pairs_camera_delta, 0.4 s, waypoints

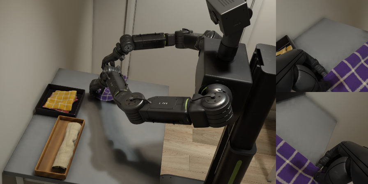R -156 -104 1828, -2 83 56, -98 -12 15, 4, tips 13 33 103, 18 49 105, 3 49 105, -11 50 102, -23 50 92. L -190 1 1693, 8 62 78, 94 20 -26, 5, tips 13 -32 104, 17 -49 105, 3 -50 105, -11 -50 102, -23 -50 92. Base. Camera 1111, 11 -77 -63

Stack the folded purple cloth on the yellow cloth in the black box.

R: position x=-10 y=-5 z=-2 grip=+15 thumb thumb_x=+0 thumb_y=-9 thumb_z=+1 index index_x=+0 index_y=+6 index_z=+0 middle middle_x=+0 middle_y=+6 middle_z=+1 ring ring_x=+0 ring_y=+6 ring_z=+0 little little_x=+0 little_y=+7 little_z=+0 | L: position x=-10 y=-5 z=-2 grip=+13 thumb thumb_x=-1 thumb_y=+8 thumb_z=+1 index index_x=+0 index_y=-5 index_z=+0 middle middle_x=+0 middle_y=-5 middle_z=+1 ring ring_x=+0 ring_y=-4 ring_z=+0 little little_x=+0 little_y=-6 little_z=+0
